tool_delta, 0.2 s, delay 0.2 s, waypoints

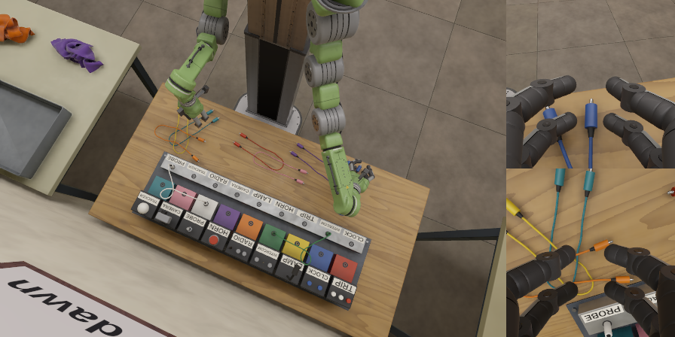R -228 1072 482, 0 100 0, 73 0 -68, 23, tips 18 -20 147, 18 20 147, -18 20 146, -18 -20 147. L 449 1177 303, 47 56 68, 82 0 -57, 24, tips 18 20 147, 18 -20 147, -18 -20 147, -18 20 147. Base. Camera 1237, 0 97 25, 100 0 0

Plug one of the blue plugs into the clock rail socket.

R500500500500500500501t500500500i500500500m500500500r500500500 L500499500500500500499t500500500i500500500m500501500r500499500 B500500500
